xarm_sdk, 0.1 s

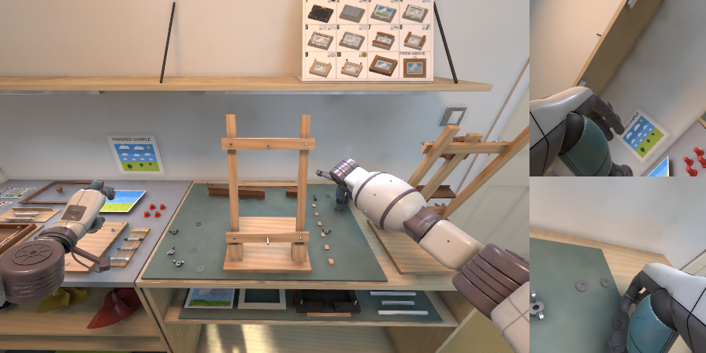R 963 -343 860, -1 0 -100, 74 -67 -1, 20, tips 24 30 133, 25 86 135, 8 55 93. L 707 474 1051, 72 37 -59, -65 8 -75, 50, tips 21 -23 153, 34 -93 155, 9 -93 154. Base. Head 0 30. Camera 217 0 1442, 87 0 -50, 0 -100 0
right.set_servo_cartesian([963.0, -342.7, 859.8, -179.7, 0.3, 47.6])
right.set_gripper_position(141)
right.move_thumb(24.1, 30.1, 132.9)
right.move_index(25.4, 86.0, 135.4)
right.move_middle(8.5, 54.5, 92.6)
left.set_servo_cartesian([706.9, 474.1, 1051.1, -127.8, 17.3, -75.6])
left.set_gripper_position(357)
left.move_thumb(21.1, -22.9, 152.9)
left.move_index(34.0, -93.0, 154.7)
left.move_middle(8.7, -93.4, 154.2)
base.move(0.0, 0.0, 0.0)
head.move(0.1, 30.1)

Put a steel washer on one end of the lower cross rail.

right.set_servo_cartesian([963.2, -343.7, 857.3, -179.8, 0.2, 47.5])
right.set_gripper_position(138)
right.move_thumb(24.0, 29.8, 132.2)
right.move_index(25.4, 85.7, 134.7)
right.move_middle(8.5, 54.5, 92.5)
left.set_servo_cartesian([706.8, 474.2, 1051.1, -127.8, 17.3, -75.6])
left.set_gripper_position(360)
left.move_thumb(21.0, -23.0, 152.9)
left.move_middle(8.7, -94.1, 154.5)
